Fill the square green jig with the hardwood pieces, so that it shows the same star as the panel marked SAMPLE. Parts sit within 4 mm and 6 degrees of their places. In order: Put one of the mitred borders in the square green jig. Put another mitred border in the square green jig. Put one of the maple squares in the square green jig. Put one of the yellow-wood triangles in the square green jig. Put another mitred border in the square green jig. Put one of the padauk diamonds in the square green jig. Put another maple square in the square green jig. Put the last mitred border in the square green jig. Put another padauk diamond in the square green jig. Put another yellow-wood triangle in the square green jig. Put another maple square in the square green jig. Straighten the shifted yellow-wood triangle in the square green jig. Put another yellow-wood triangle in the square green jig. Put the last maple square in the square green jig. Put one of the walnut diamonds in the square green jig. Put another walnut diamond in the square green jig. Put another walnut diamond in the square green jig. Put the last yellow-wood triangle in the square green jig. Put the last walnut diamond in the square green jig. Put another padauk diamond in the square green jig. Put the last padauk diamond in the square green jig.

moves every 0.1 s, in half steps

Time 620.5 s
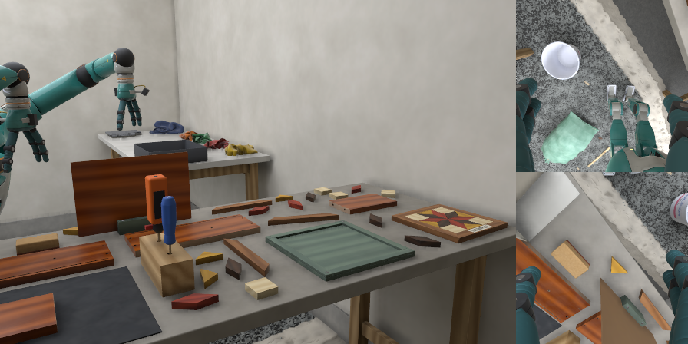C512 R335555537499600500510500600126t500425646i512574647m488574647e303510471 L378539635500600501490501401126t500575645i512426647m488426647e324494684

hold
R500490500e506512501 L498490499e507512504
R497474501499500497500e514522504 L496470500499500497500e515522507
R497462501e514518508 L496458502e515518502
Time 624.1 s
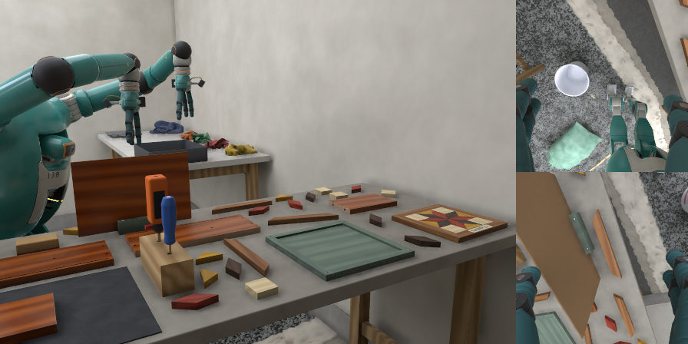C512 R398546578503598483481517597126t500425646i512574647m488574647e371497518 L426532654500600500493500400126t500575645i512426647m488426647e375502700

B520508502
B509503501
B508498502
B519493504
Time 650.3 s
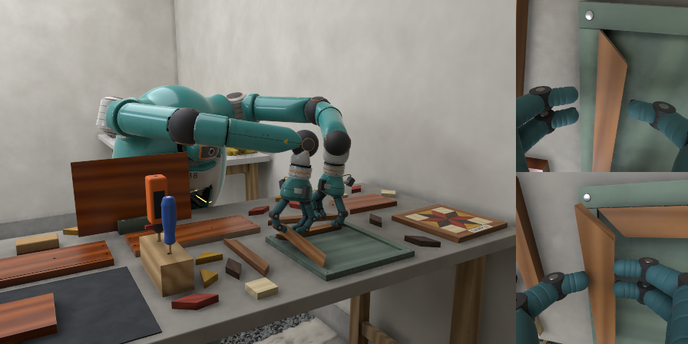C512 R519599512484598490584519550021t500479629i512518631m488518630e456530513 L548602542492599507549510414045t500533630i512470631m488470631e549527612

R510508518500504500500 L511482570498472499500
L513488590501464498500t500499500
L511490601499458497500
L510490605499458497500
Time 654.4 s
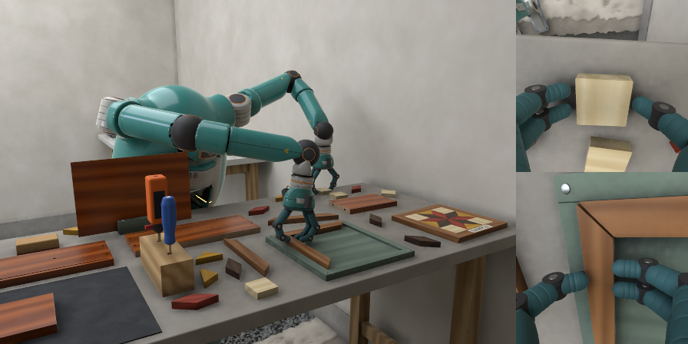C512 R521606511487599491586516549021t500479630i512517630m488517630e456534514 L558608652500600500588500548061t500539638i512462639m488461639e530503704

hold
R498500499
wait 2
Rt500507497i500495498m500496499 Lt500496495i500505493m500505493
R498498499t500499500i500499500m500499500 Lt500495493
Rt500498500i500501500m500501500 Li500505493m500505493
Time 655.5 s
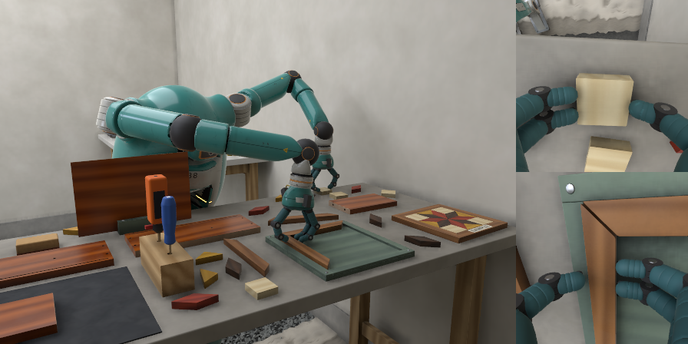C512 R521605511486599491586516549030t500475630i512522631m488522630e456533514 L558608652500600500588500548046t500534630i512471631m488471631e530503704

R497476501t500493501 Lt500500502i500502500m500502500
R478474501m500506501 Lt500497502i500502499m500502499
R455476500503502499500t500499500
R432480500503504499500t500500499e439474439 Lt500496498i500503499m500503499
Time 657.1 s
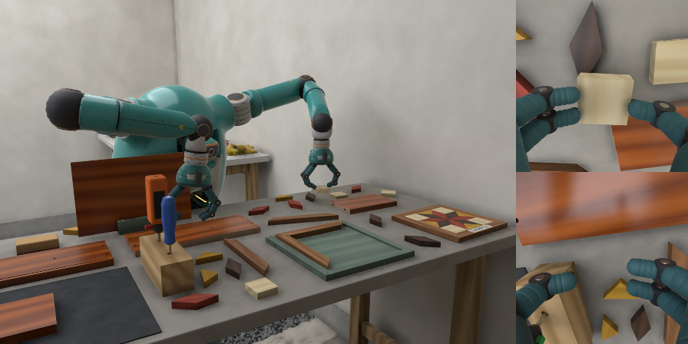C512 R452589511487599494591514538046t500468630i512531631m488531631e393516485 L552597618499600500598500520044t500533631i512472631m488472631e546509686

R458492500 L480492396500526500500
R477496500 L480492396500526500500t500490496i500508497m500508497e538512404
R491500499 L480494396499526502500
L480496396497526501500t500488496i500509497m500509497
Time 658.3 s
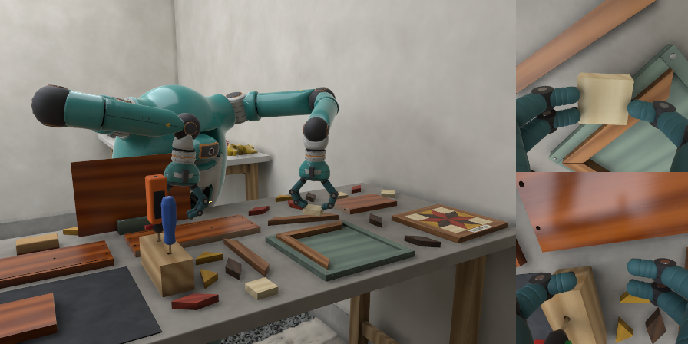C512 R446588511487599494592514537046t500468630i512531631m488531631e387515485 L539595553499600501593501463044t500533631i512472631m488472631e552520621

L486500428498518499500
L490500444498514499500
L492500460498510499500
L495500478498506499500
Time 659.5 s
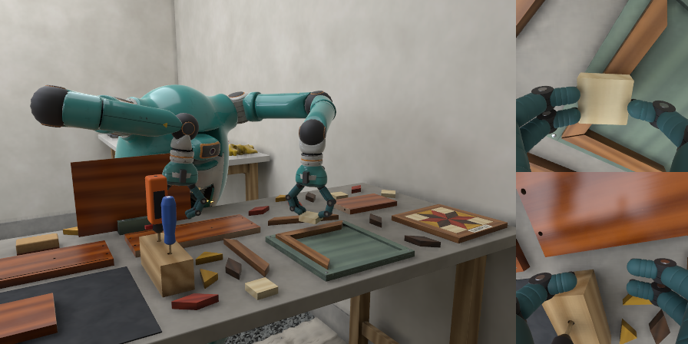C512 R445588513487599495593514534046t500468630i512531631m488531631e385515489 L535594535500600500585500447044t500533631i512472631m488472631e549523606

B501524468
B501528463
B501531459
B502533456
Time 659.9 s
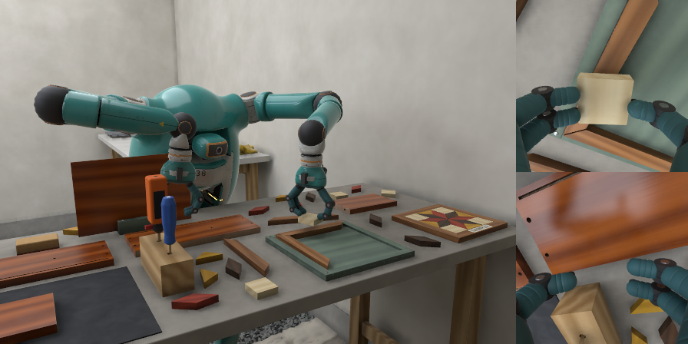C512 R442588518487599496596514525046t500468630i512531631m488531631e380515502 L534594531500600500579500439044t500533631i512472631m488472631e556523601

B502534453
B502536451
B502536451
B502535452
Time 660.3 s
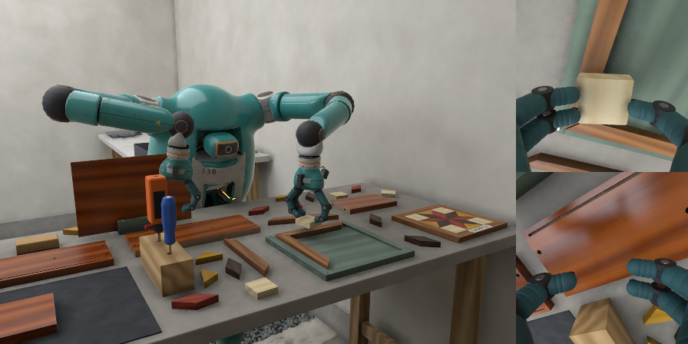C512 R440588527486599498598514511046t500468630i512531631m488531631e375515520 L533594526500600500570500428044t500533631i512472631m488472631e564523591

B501534454
B501533456
B501530460
B501527464
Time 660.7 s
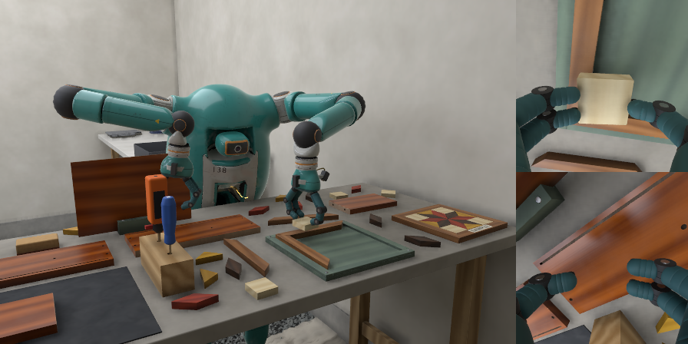C512 R438588536486599500599514495046t500468630i512531631m488531631e374515537 L530594522500600500558500418044t500533631i512472631m488472631e570523582

B501523469
B501519475
L498500499 B501514481
B500509487
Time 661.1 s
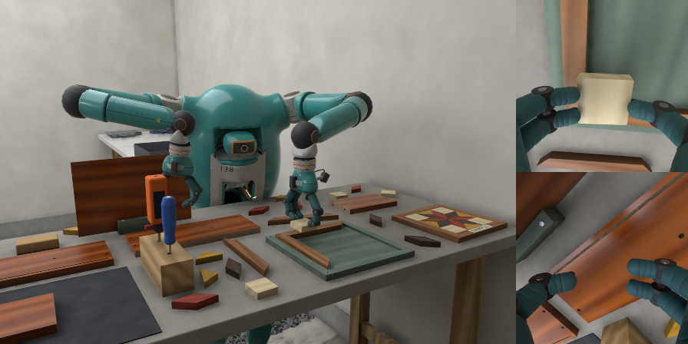C512 R439588541486599501598514487046t500468630i512531631m488531631e374515547 L529594519500600500551500414044t500533631i512472631m488472631e574523576

hold
hold
hold
hold
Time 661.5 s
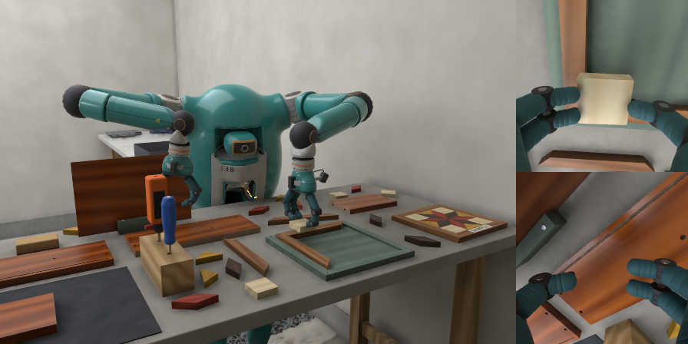C512 R438588542486599501598514487046t500468630i512531631m488531631e374515548 L528594519500600500550500413044t500533631i512472631m488472631e574523576

hold
hold
hold
R473500486t500498502i500503503m500503503
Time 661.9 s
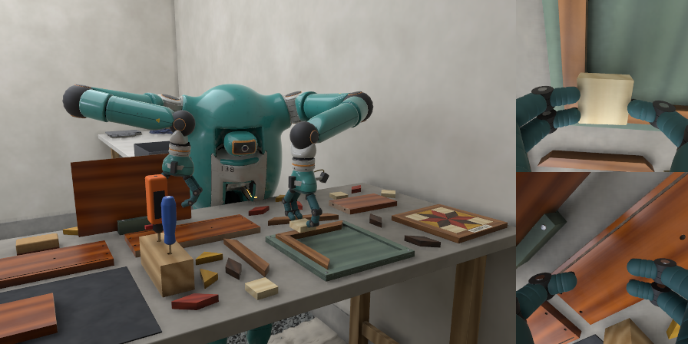C512 R438588542486599501598514487046t500468630i512531631m488531631e374515549 L528594519500600500550500413044t500533631i512472631m488472631e574523576

R448500470t500495508i500512514m500512514
R428500460500502500500t500484515i500515514m500515514
R418502454t500476513i500525511m500524511
R413502451500502500500t500472508i500522505m500522505
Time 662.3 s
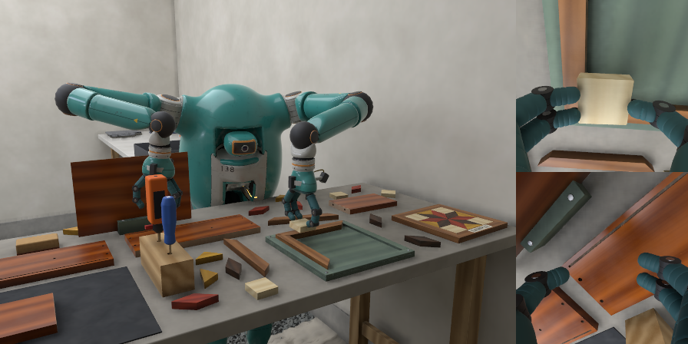C512 R424588533486599502598514486077t500453643i512547645m488548645e364513557 L528594519500600500550500413044t500533631i512472631m488472631e574523576

R410500452t500475503i500523503m500522503
R407500452500502500500t500482500i500514501m500514501
R407500452499504502500t500490499i500511500m500511500
R409500453t500495499i500505499m500506499
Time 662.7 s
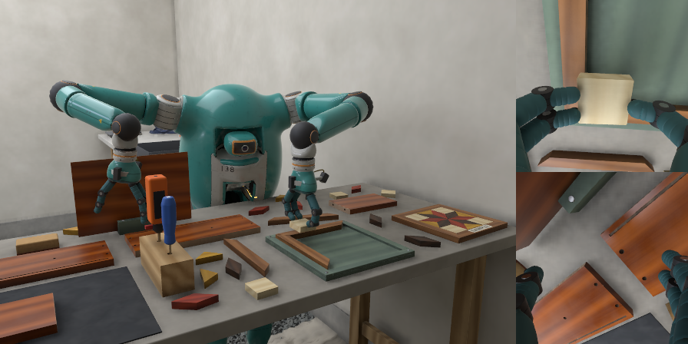C512 R404588523487599502598514484126t500427646i512571647m488571648e356512566 L528594519500600500550500413044t500533631i512472631m488472631e574523576

R409500453499502502500
R408502455500502500500
R408502455500504500500
R406500458e498494508
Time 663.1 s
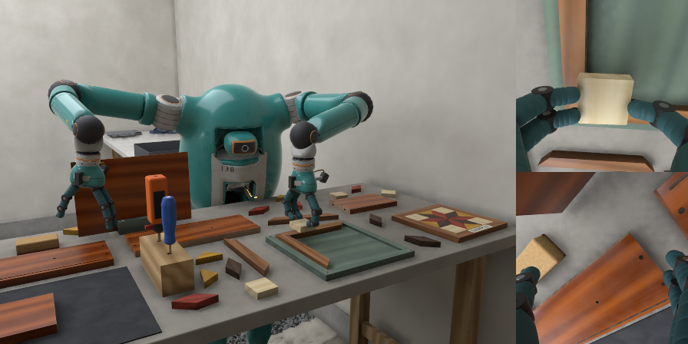C512 R384589512487599503597513482126t500425645i512574647m488574647e352511571 L528594519500600500550500413044t500533631i512472631m488472631e574523576

R405500460499502502500
R405500467499502502500
R402502480499504502500
R409502510500504500500
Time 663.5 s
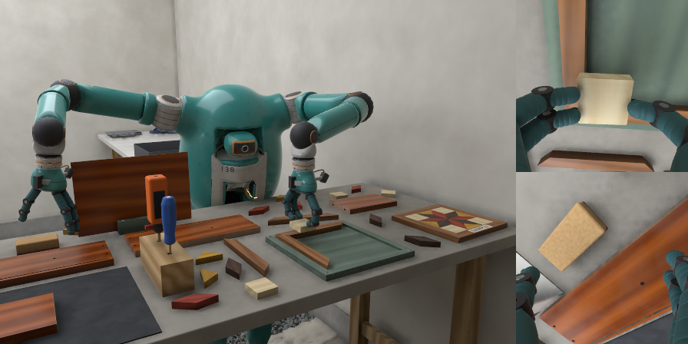C512 R365589506487599503597514480126t500424645i512574646m488574647e351511573 L528594519500600500550500413044t500533631i512472631m488472631e574523576

R420502542
R441502569499502502500
R459502585499504502500
R469504589500504500500
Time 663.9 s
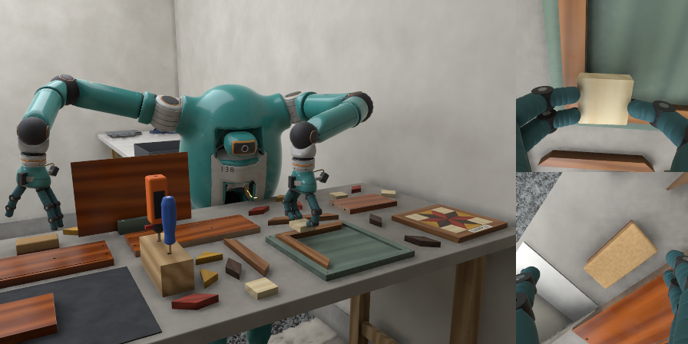C512 R349589519486599503596514477126t500424645i512574646m488574647e346506586 L528594519500600500550500413044t500533631i512472631m488472631e574523576

R473506586500504500500
R485508578500504500500
R502508569
R516510562501504498500 Lt500485493
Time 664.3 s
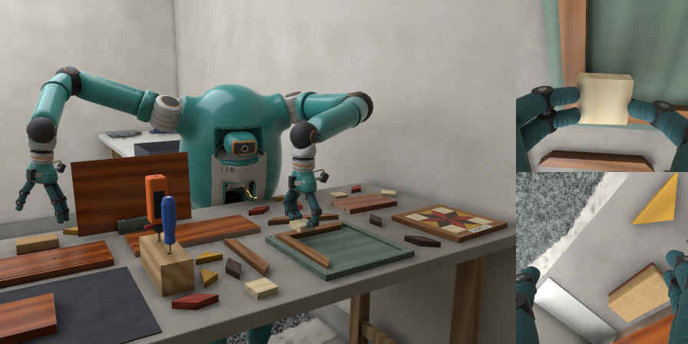C512 R346591536486599503596514475126t500424645i512574646m488574647e344500600 L528594519500600500550500413044t500533631i512472631m488472631e574523576

R526510553e497490536
R529510541502504501500
R531510526500504500500
R520508513
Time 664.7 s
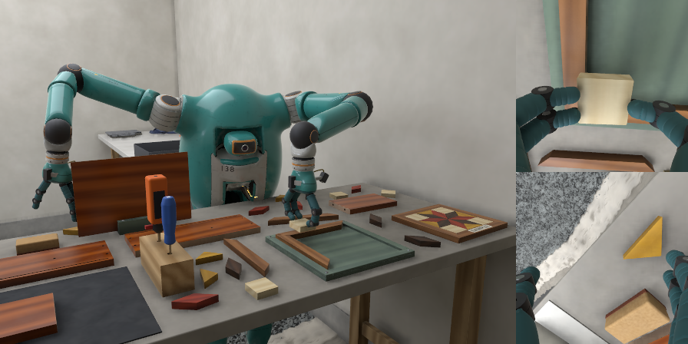C512 R352593546486599503595514472126t500424645i512574646m488574647e344498606 L528594519500600500550500413044t500533631i512472631m488472631e574523576

hold
hold
hold
R504512500
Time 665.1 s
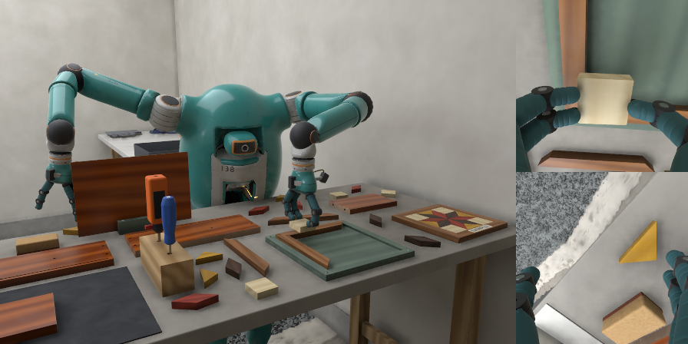C512 R352593546487599504595514472126t500424645i512574646m488574647e344498606 L528594519500600500550500413044t500533631i512472631m488472631e574523576

R509526501
R509536501
R506536501500502500500
R503528502
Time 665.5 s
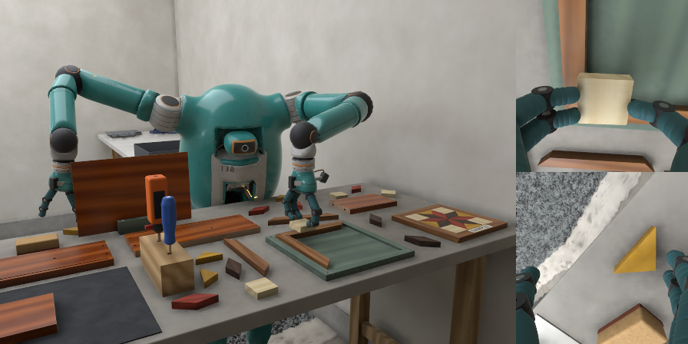C512 R354599546487599504595514472126t500424645i512574646m488574647e344499602 L528594519500600500550500413044t500533631i512472631m488472631e574523576

R500520500
R500510500
R499504502
R487500506
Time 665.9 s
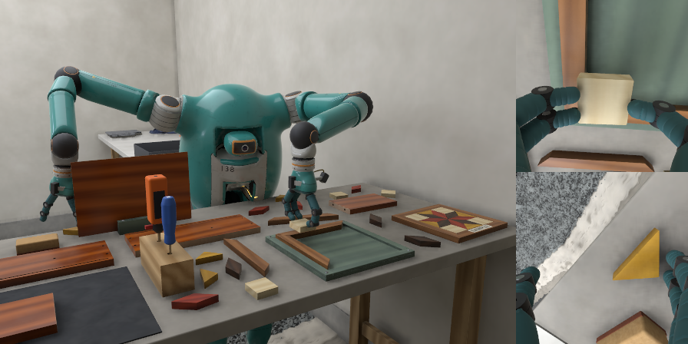C512 R354603546487599504595514471126t500424645i512574646m488574647e344500600 L528594519500600500550500413044t500533631i512472631m488472631e574523576

R477500511
R467500515
R462500516
R464498516
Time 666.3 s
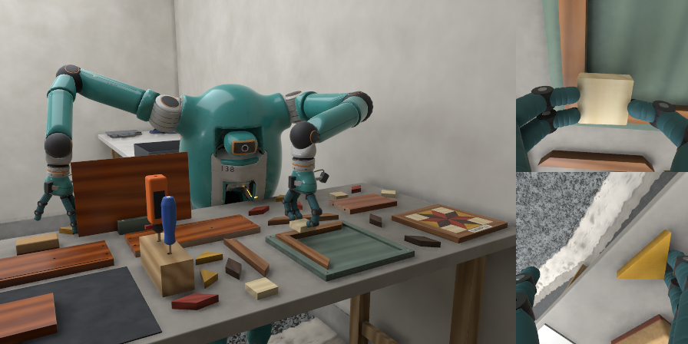C512 R348603549487599504595514471126t500424645i512574646m488574647e344498604 L528594519500600500550500413044t500533631i512472631m488472631e574523576

R474500512
R487500506
R496496502
R500484500
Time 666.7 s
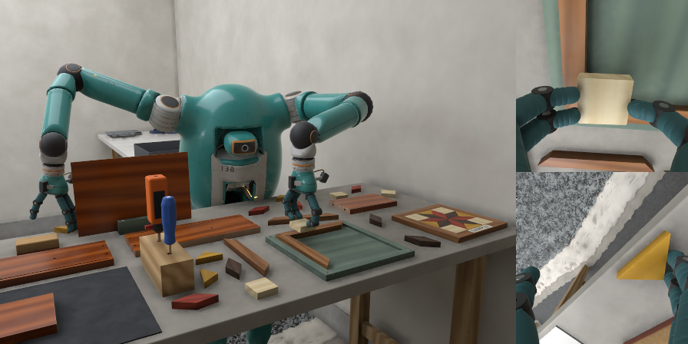C512 R344603551487599504595514471126t500424645i512574646m488574647e344497606 L528594519500600500550500413044t500533631i512472631m488472631e574523576

R503472499
R504464498e499498521
R504462498
R503476499
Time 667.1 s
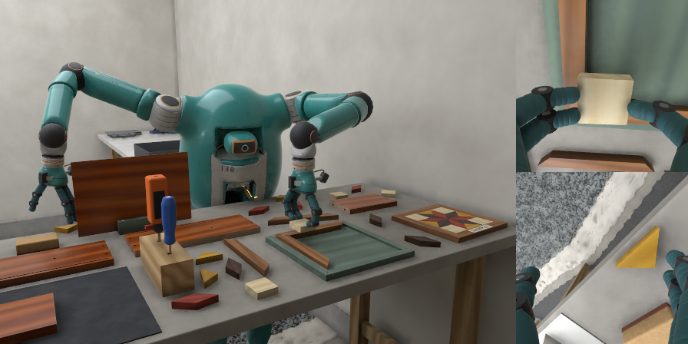C512 R345596551487599504595514471126t500424645i512574646m488574647e344496610 L528594519500600500550500413044t500533631i512472631m488472631e574523576

hold
hold
hold
R500500500
R503500499500502500500t500505500i500495500m500496500
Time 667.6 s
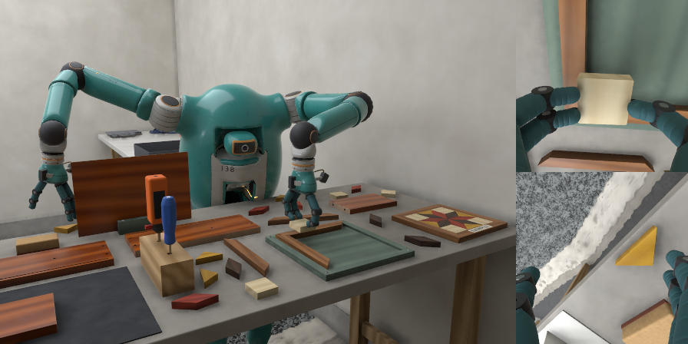C512 R345595551487599504595514471126t500425645i512574646m488574647e344496610 L528594519500600500550500413044t500533631i512472631m488472631e574523576

R508500498499514497500t500512500i500488500m500488500
R515502495499526494500t500512500i500488500
R519504493497534493500t500510500i500489500m500490500
R521506492497540493500t500507500i500489500m500490500
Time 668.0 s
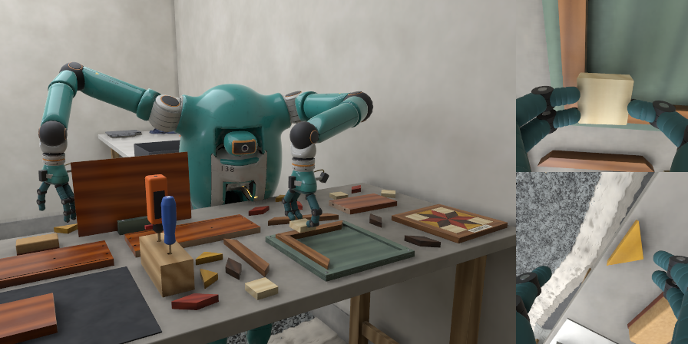C512 R348595550491600505587510451105t500438646i512559647m488561647e344496609 L528594519500600500550500413044t500533631i512472631m488472631e574523576

R524510491495546492500t500506500i500488500m500489500
R526516492494550494500t500506500i500489500m500490500
R522520495494548494500t500506500i500489498m500490500
R518518494493544493500t500507500i500488493m500489497
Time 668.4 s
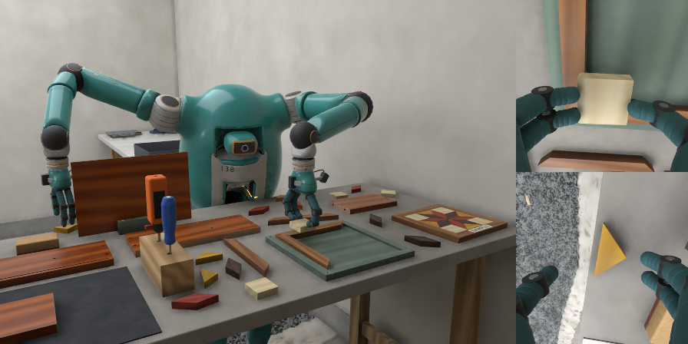C512 R353599548498600503564504423085t500445646i512545646m488549647e344497606 L528594519500600500550500413044t500533631i512472631m488472631e574523576

R515516495493538496500t500508499i500488488m500489493
R511514497495530497500t500509500i500487486m500488488
R506510499497518498500t500509496i500490490m500488486
R503504499t500509493i500496495m500490490
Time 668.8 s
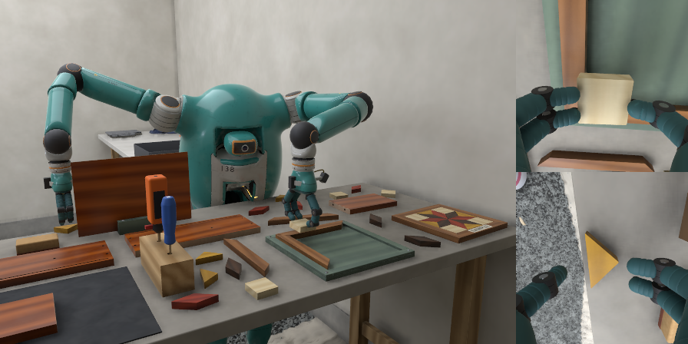C512 R356601547500600500548500412058t500456644i512530632m488532634e344497605 L528594519500600500550500413044t500533631i512472631m488472631e574523576

Rt500509489i500497498m500497494
Rt500512487m500498499
Rt500510492i500499500m500499500
Rt500505501i500496499m500495499
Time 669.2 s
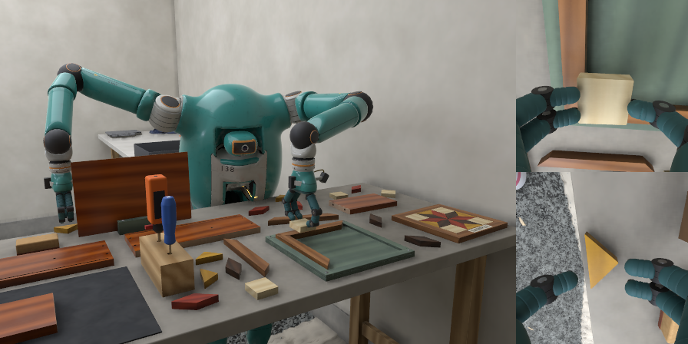C512 R356601547500600500548500412042t500469631i512528631m488529631e344497605 L528594519500600500550500413044t500533631i512472631m488472631e574523576

Rt500494505i500499500m500499500
Rt500498499
Rt500502495
R500502500
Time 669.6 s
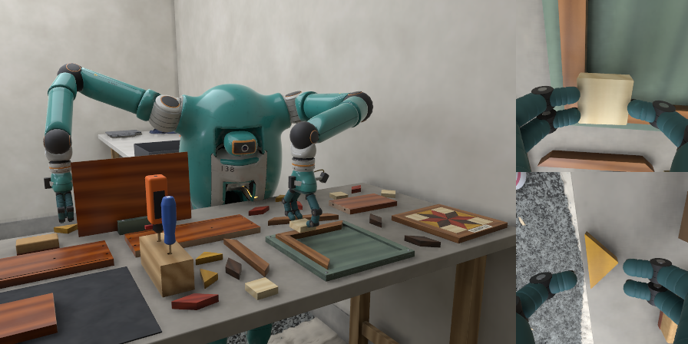C512 R356601547500600500548500412042t500468631i512527630m488528631e344497605 L528594519500600500550500413044t500533631i512472631m488472631e574523576

R500514500t500500499i500499500m500499500 L501510498500502500500
R501528503500498500500t500506497i500496498m500495498 L504522498498504499500
R501530503t500502499i500501500m500500499 L504524498
R500526500m500501500 L503518499497502501500
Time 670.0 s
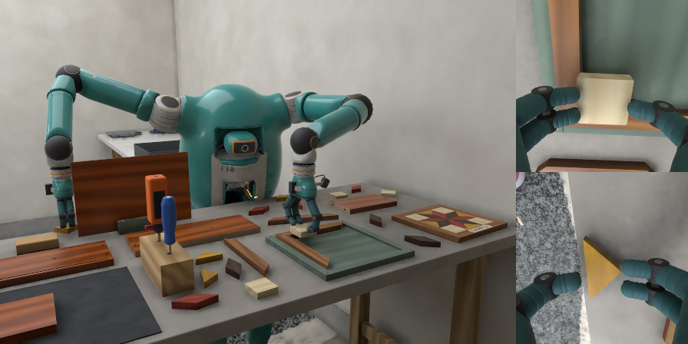C512 R356607548500600500549500413037t500472629i512526630m488526630e344499603 L529598518500600499548499412044t500533631i512472631m488472631e574525575

R500516500 L502516501
L502514501
L500512500
L500512500
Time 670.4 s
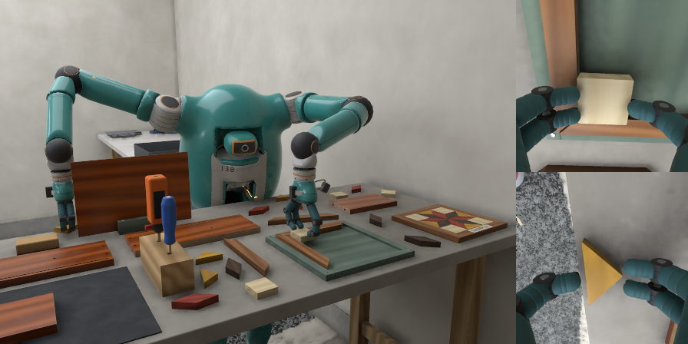C512 R356608547500600500549500413039t500471629i512528630m488528630e344499601 L529601518500600499548499412044t500533631i512472631m488472631e574526576

L500512500
L500510500
L496506502
L492504502
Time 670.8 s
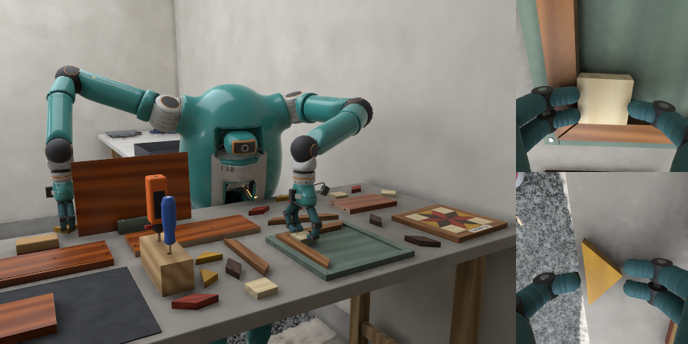C512 R356608547500600500549500413039t500471629i512528630m488528630e344499601 L529603518500600499548499412044t500533631i512472631m488472631e574527576

L492502502
hold
hold
Rt500505500i500495500m500495500 Lt500491496i500506498m500506498
L497498501t500499500i500501500m500501500
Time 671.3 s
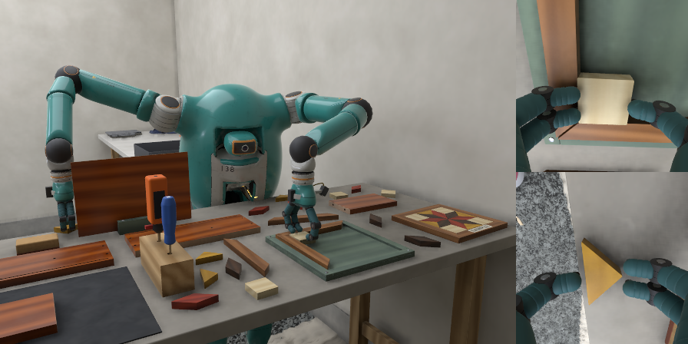C512 R356608547500600500549500413036t500473629i512526630m488526630e344499601 L528603518500600498548499412044t500533631i512472631m488472631e573527575

L497494501t500501501i500499500m500499500
Ri500495500m500495500 L499490502t500503504i500497500m500497500
Rt500502500i500495500m500495500 L499488502t500503505i500496500m500496500
L500488500t500501502i500494502m500494502
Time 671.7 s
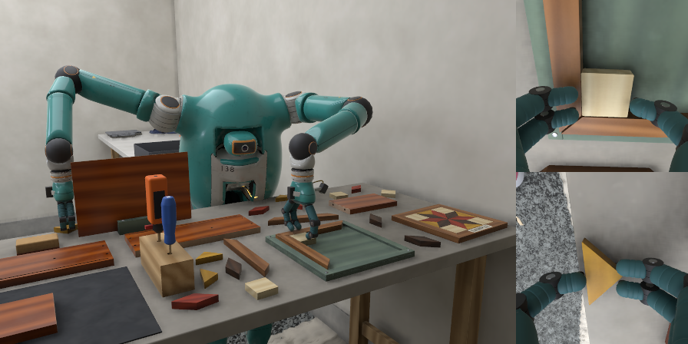C512 R356608548500600500549500413026t500477629i512520630m488520630e344499602 L528601518500600498548499412050t500536635i512470631m488470631e574527575

Rt500503500i500495500m500495500 L500488500t500499498
Rt500503500i500495500m500495500 L501486503500502500500i500497502m500497502
Rt500501500m500495500 L499482513498512499500
R499500502t500503498i500497498m500497498 L496482526495524497500
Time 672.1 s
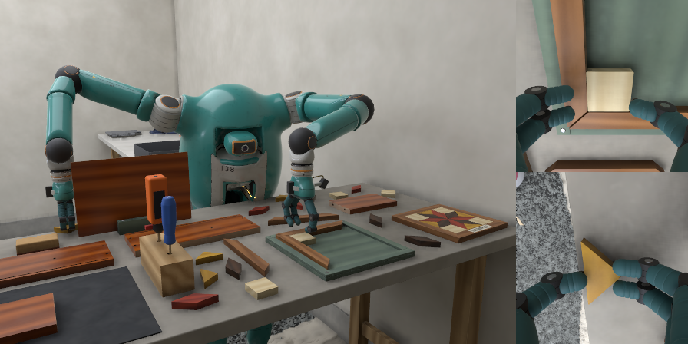C512 R356608547500600500549500413023t500477630i512518631m488517631e344499602 L527598520501600497542497409052t500535632i512466633m488466633e575525576

Rt500508495i500494496m500494496 L491482537492534498500
R500498500t500513493i500491495m500491495 L491484546492542498500
R500482500m500491495 L491486553490548496500
R499464497t500514493i500489495m500489495e499494525 L490490558489552498500
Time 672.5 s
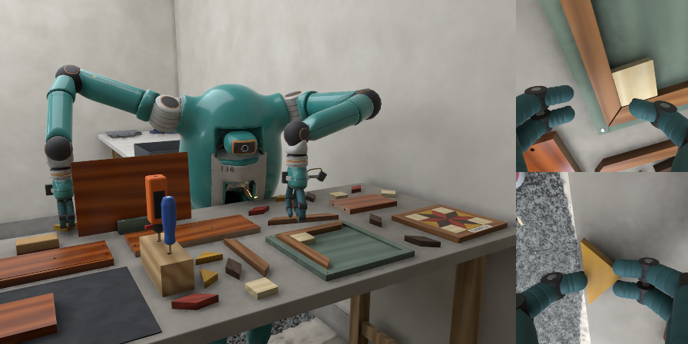C512 R356605547500600500549500413023t500478630i512518630m488518631e344499603 L525595531501599490510490401052t500535632i512466633m488466633e581521581

R494458491500498500500 L490494558490550501500
R485458482 L491498553490546501500
R474460463500496500500 L492498544493538500500
R465462446500492500500 L492500535494530501500
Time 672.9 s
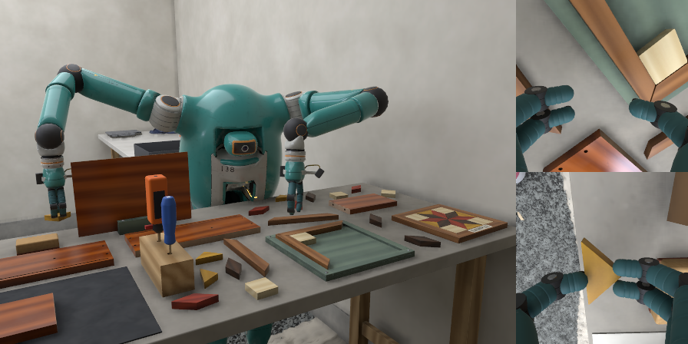C512 R351596542500600499552499414023t500478630i512518631m488518631e344498605 L523594542496599484478483404052t500535632i512466633m488466633e588519587

R461460429502490501500 L495500520497518501500
R463456419502488501500
R479462412500486500500
R496472411500486500500
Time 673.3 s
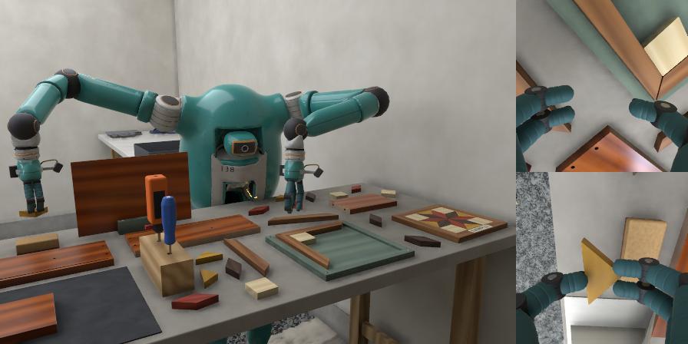C512 R345588526500600500559500419023t500478630i512518631m488518631e344502595 L523594544495598483473482405052t500535632i512466633m488466633e589519588

R525482414499486502500
R550488423499484502500
R577494447499482502500
R598498471499482502500
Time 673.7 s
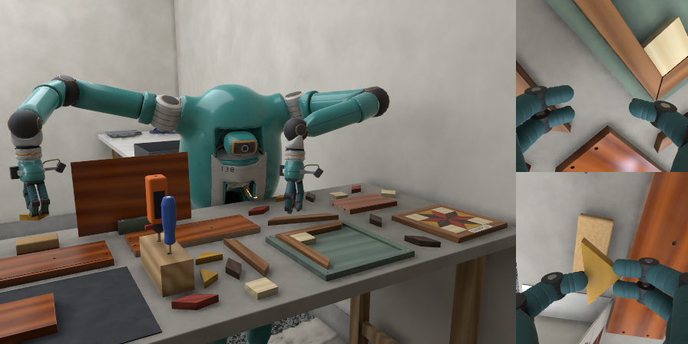C512 R355585510500600500568500427023t500478630i512518631m488518631e348508581 L523594543495598483473483405052t500535632i512466633m488466633e589519588

R606500488500482500500
R608502496498482499500
R608502501498482499500
R607502505500482500500e520502468
